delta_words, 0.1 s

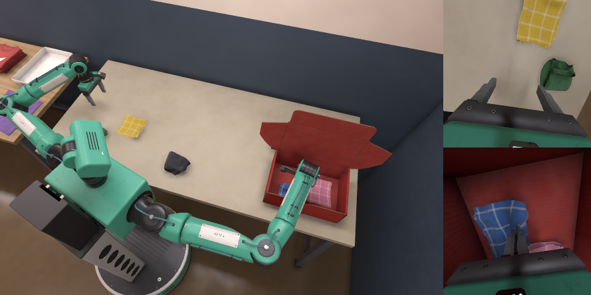R 354 1179 520, 0 100 1, 29 -1 96, 4. L -633 1060 992, 8 100 -4, -29 -1 -96, 90. Base. Camera 2019, 1 84 54, 100 -1 0

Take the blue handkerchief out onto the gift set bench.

R up 2 near 2 tipaway 0 close 4 L right 1 B500500500
